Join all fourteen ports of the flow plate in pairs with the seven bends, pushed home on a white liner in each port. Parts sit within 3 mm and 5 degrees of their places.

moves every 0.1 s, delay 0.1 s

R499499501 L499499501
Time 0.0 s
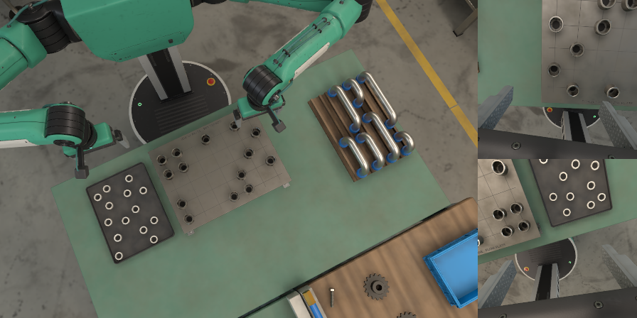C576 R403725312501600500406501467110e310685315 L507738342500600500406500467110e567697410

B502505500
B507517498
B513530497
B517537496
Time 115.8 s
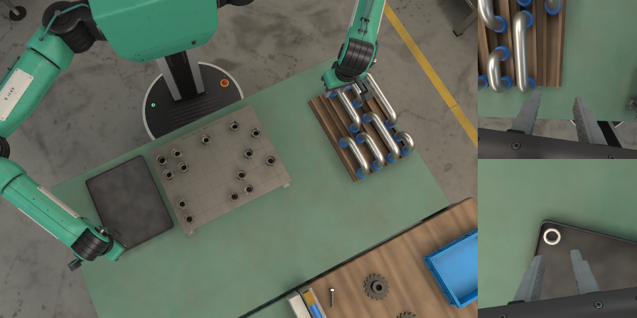C576 R393791250500600501421499562035e325715311 L567751368500600500405500468042e591709457

hold
hold
hold
R499507500e505500497
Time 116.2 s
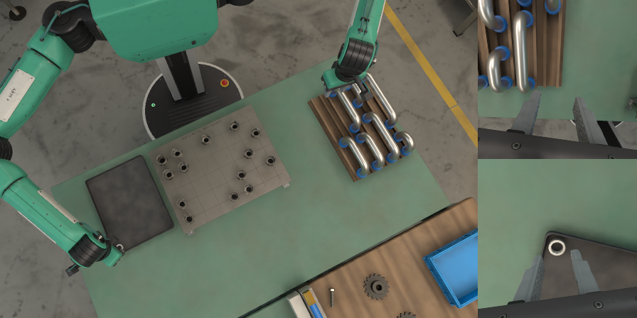C576 R392792248500600500421500562035e326715311 L567751368500600500405500468042e591709457

R499515500
R500515500
R500511501
R499508501
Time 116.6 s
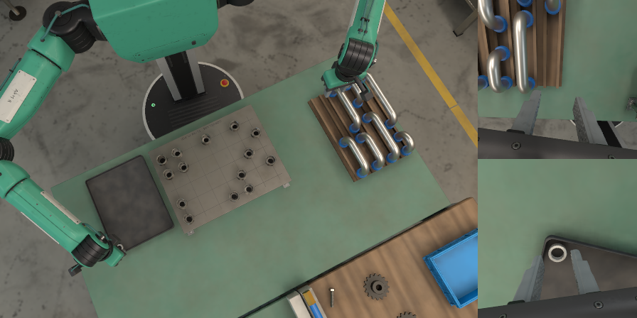C576 R392797247500600500421500562035e328716310 L567751368500600500405500468042e591709457

R499507501
R500504501
R499505501
R499505501500500500485
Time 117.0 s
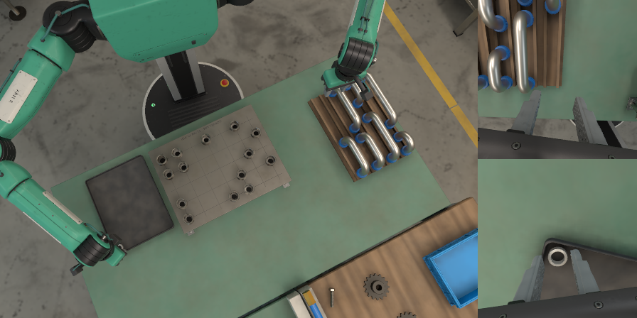C576 R392799247500600500421500562035e328718310 L567751368500600500405500468042e591709457

hold
hold
hold
hold
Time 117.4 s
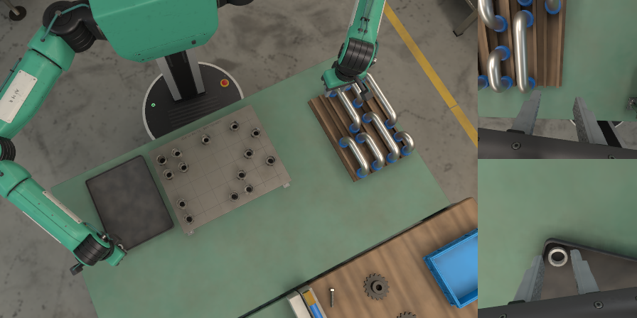C576 R392799247501600499421501562034e327718310 L567751368500600500405500468042e591709457

hold
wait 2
R499500503
R499492504
R503483510
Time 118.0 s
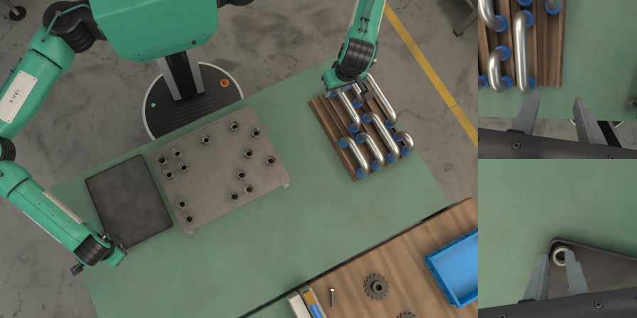C576 R392799247500600499421501562020e328718310 L567751368500600500405500468042e591709457

R509476522
R515477534
R520481542
R522485546
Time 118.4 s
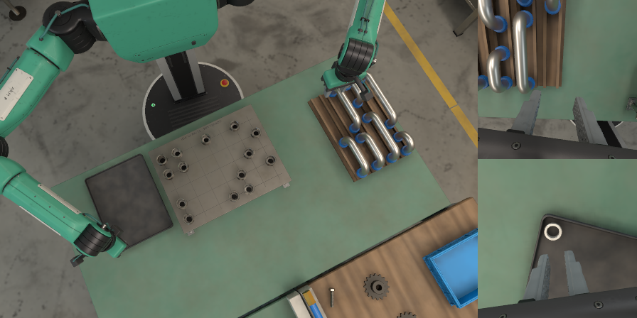C576 R396791256500600499421500562020e324714312 L567751368500600500405500468042e591709457

R523486547
R523486548e502491499 Le500501498
R523485548
R523485549
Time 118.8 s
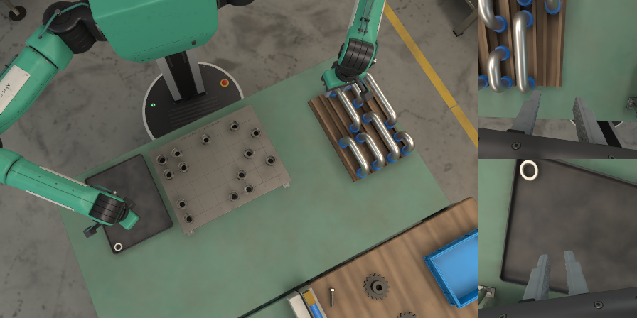C576 R406784276500600499421500562020e322711313 L567751368500600500405500468042e591709457

R524486549
R524487548
R523487548
R523489548
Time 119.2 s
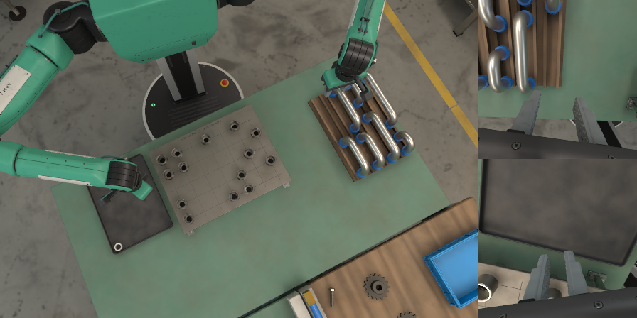C576 R416778297500600500421500562020e325708311 L567751368500600500405500468042e591709457

R523494547500500500500e525495488
R519501539e524497489
R512506526
R505506514
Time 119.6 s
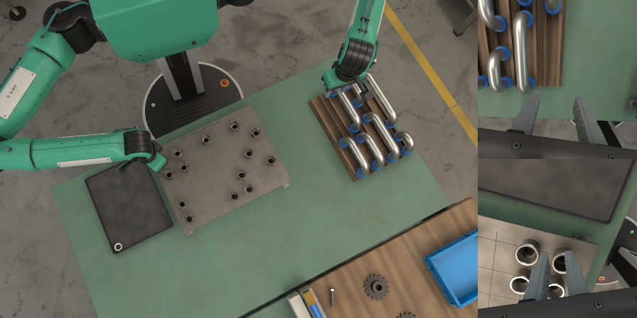C576 R426776317500600499421500562020e334706307 L567751368500600500405500468042e591709457

R501503506
hold
hold
hold
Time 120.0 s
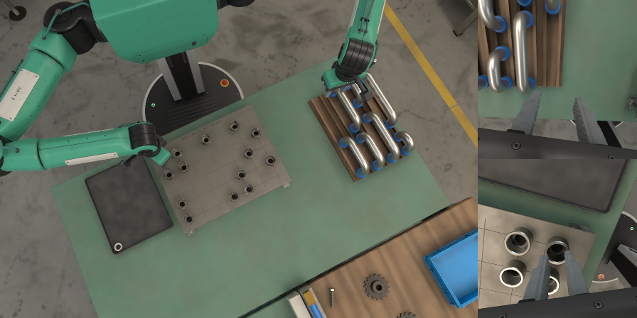C576 R427778321500600500421500562020e337707306 L567751368500600500405500468042e591710456

R495499493500500500515
R490499483
R482499470
R476501459
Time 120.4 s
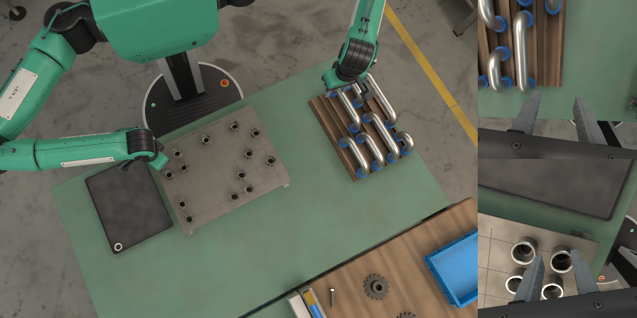C576 R425778315500600500421500562035e334707307 L567751368500600500405500468042e591710457

R474505453
R474508452e483502509
R474510452e487502507
R474511452500500500500
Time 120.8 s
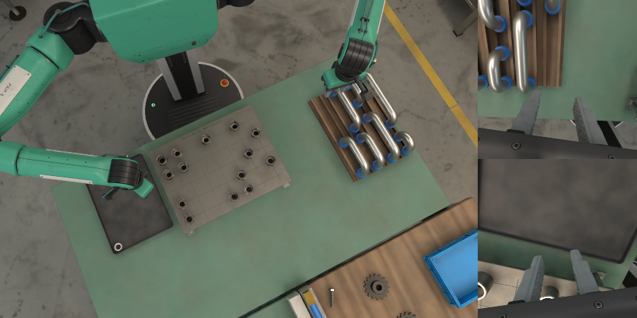C576 R414780294500600500421500562035e325709311 L567751368500600500405500468042e591710457

R474512452
R474512452
R475511452
R475511453
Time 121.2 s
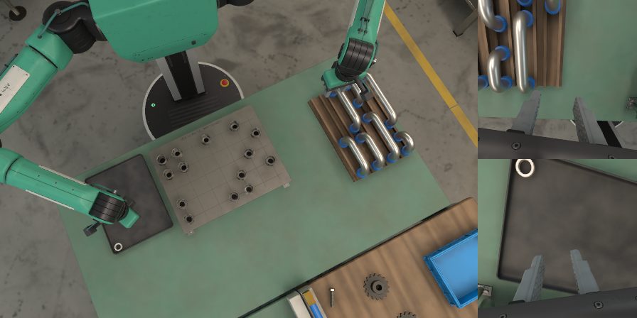C576 R403786272500600501421500562035e322711313 L567751368500600500405500468042e591709457

R475511454
R477511456
R483508467
R489504479
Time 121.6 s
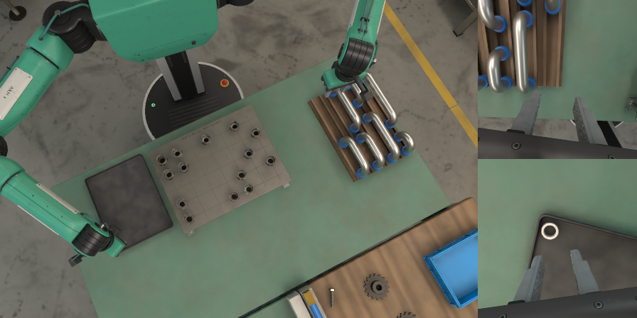C576 R393791252500600501421500562035e324714312 L567751368500600500405500468042e591709457

R495501490
hold
R500499501
hold
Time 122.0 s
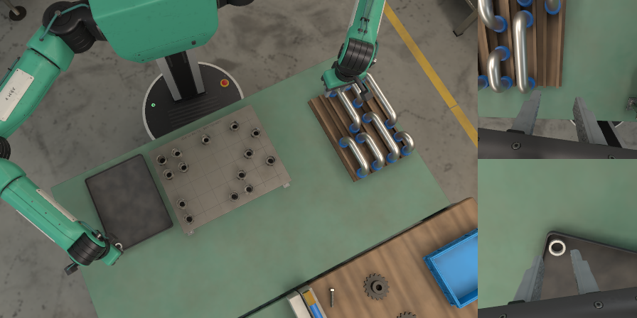C576 R391792248500600500421500562035e325715311 L567751368500600500405500468042e591709457

R499501501
R499507501e503500498
R499514500
R500514500
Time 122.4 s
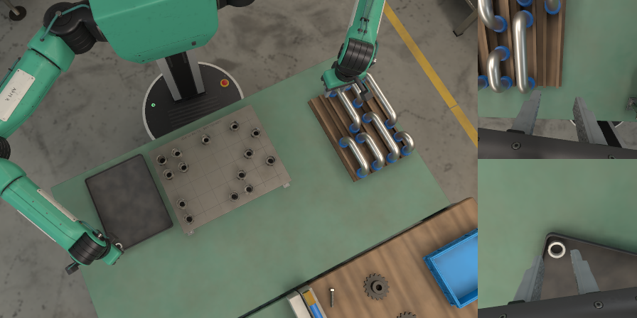C576 R391794248500600500421500562035e325715311 L567751368500600500405500468042e591710457

R500511501
R499509501
R499507501
R499504501
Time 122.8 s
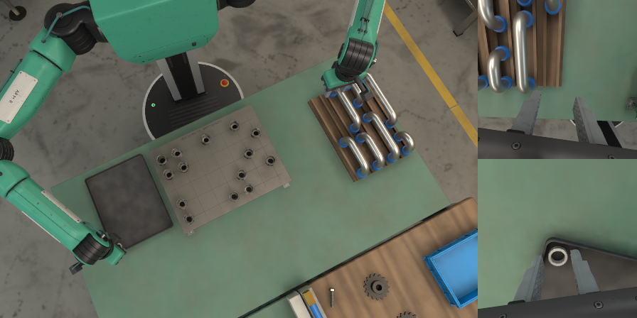C576 R391799248500600500421500562034e327717311 L567751368500600500405500468042e591710457

R499505501
R499505501501500500485
hold
hold
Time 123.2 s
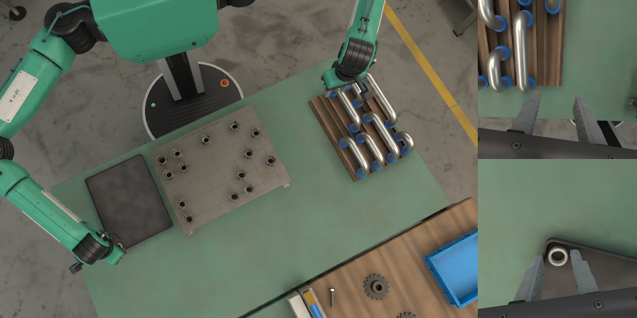C576 R391799248501600499421501562025e327717311 L567751368500600500405500468042e591710456

hold
R498500503
R498493504
R503484510
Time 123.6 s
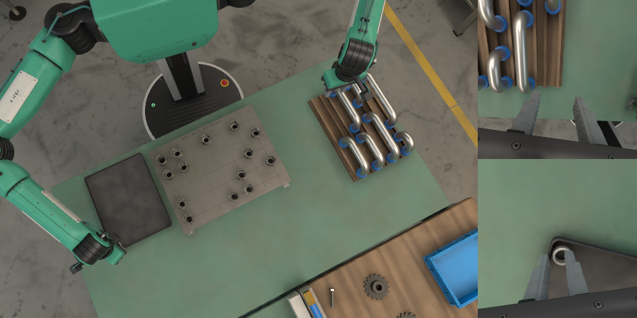C576 R391799248500600500421500562019e327717311 L567751368500600500405500468042e591710456

R510476521
R516476533
R520480542
R522485546
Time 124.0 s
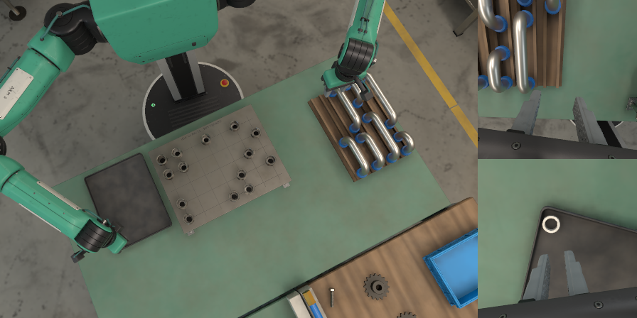C576 R396790259500600500421500562019e323714312 L567751368500600500405500468042e591710457

R524486547500500500500
R524486547e502490499
R523485547e506490497
R523485547
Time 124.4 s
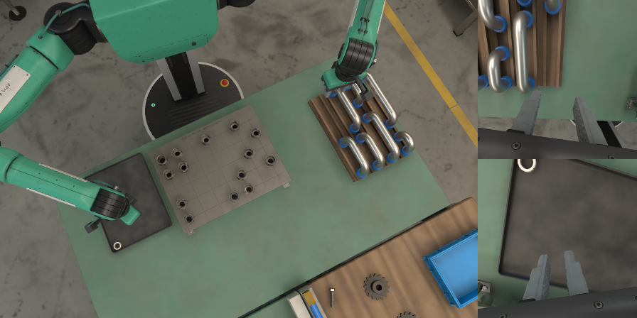C576 R407783279500600499421500562019e321710313 L567750368500600500405500468042e591710456

R523486548
R524485548
R524487548
R524490547
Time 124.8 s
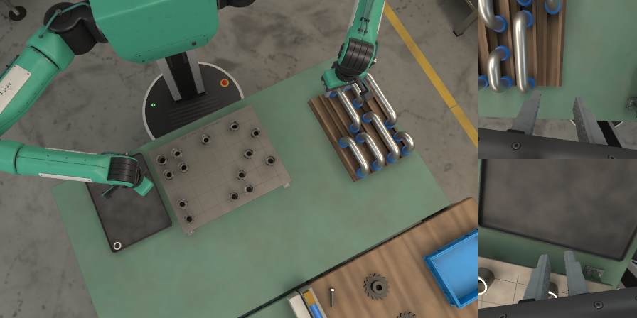C576 R417777300500600500421500562019e325708312 L567751368500600500405500468042e591710456

R523495546500500500500
R519501539
R513506526
R506506514
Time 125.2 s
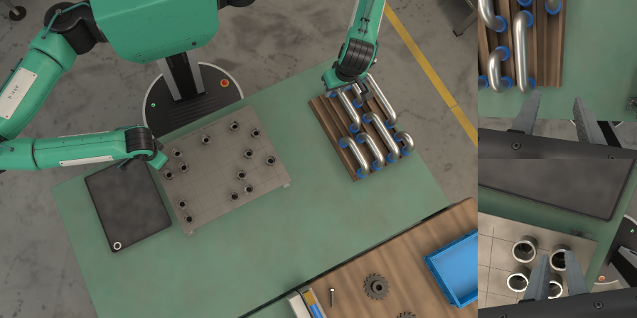C576 R426777318500600499421500562019e334707307 L567751368500600500405500468042e591710456

R501503506
hold
hold
R499499500
hold
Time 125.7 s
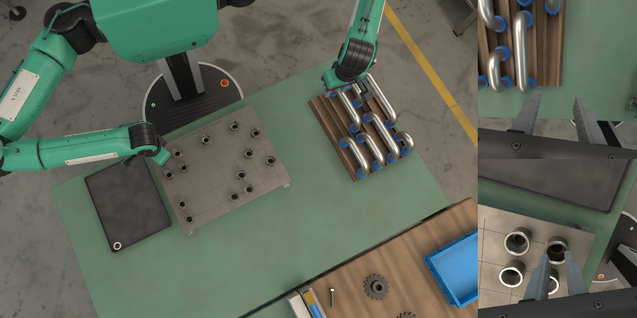C576 R427778321500600500421500562019e337708306 L567751368500600500405500468042e591710456

hold
R498499500
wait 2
R499500500
hold
R498500499500500500516
